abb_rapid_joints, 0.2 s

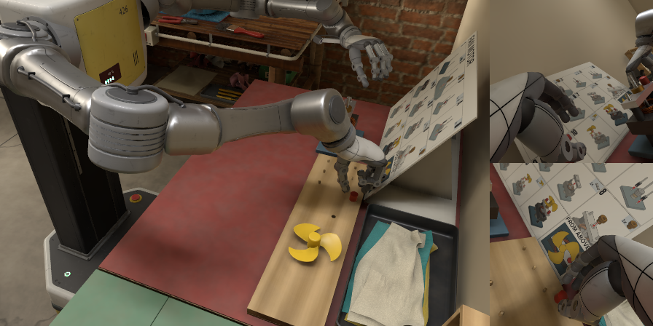R joints 87 46 -92 97 64 -43 51, 736 -48 58, 0 0 -100, 84 54 0, 23, tips 15 31 134, 26 70 136, 7 70 135, -11 44 71. L joints 26 68 -18 102 125 -27 -44, 690 325 119, 45 -58 -69, -54 43 -72, 39, tips 14 -23 134, 25 -79 136, 7 -79 135, -11 -80 132. Torso joints 564. Base. Camera 785 -778 677, -30 72 -63, 92 39 1
T_ROB_R: MoveAbsJ [86.9,45.5,-91.6,96.7,63.7,-43.3,51.1], vmax, fine, tool0;
T_ROB_R: g_MoveTo 22.7;
T_ROB_R: Set_thumb [15.3,31.0,134.3];
T_ROB_R: Set_index [25.6,70.1,135.7];
T_ROB_R: Set_middle [6.5,69.7,135.4];
T_ROB_R: Set_ring [-10.7,43.6,71.2];
T_ROB_L: MoveAbsJ [25.6,68.2,-17.8,101.6,124.5,-27.4,-43.5], vmax, fine, tool0;
T_ROB_L: g_MoveTo 39.4;
T_ROB_L: Set_thumb [14.1,-23.1,134.2];
T_ROB_L: Set_index [25.1,-78.9,135.6];
T_ROB_L: Set_middle [6.8,-78.6,135.3];
T_ROB_L: Set_ring [-11.3,-79.6,131.6];
Set_torso [563.6];
Set_base [0.0,0.0,0.0];

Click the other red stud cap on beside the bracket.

T_ROB_R: MoveAbsJ [86.8,45.4,-92.1,96.6,63.2,-42.9,51.4], vmax, fine, tool0;
T_ROB_R: g_MoveTo 22.5;
T_ROB_R: Set_thumb [15.2,30.5,134.2];
T_ROB_R: Set_index [26.0,70.4,135.4];
T_ROB_L: Set_thumb [14.4,-23.4,134.2];
T_ROB_L: Set_middle [6.7,-78.8,135.3];
Set_base [0.0,0.1,0.0];
